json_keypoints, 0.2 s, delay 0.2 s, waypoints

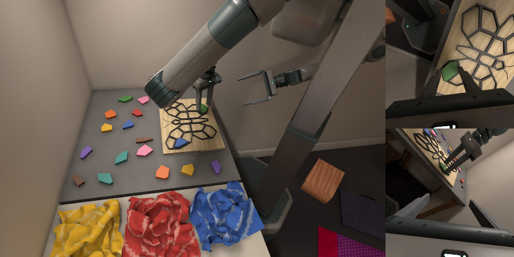R 233 -86 57, 74 54 -41, 65 -39 66, 128. L 337 126 31, 0 0 -100, 20 98 0, 58. Base. Camera -126 853 691, 42 -59 -69, -78 -62 5
{"right": {"points": [144.7, -150.7, 105.1, 185.3, -56.9, 8.0, 281.0, -114.7, 105.0]}, "left": {"points": [337.3, 126.9, 151.2, 344.6, 164.7, 31.0, 329.3, 87.9, 31.4]}, "base": [0.0, 0.0, 0.000]}

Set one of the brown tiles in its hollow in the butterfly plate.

{"right": {"points": [144.0, -149.9, 105.4, 184.7, -56.2, 8.2, 280.3, -114.0, 105.3]}, "left": {"points": [370.1, 116.0, 168.5, 375.4, 145.6, 48.4, 364.0, 85.4, 48.7]}, "base": [0.3, -0.1, -0.001]}
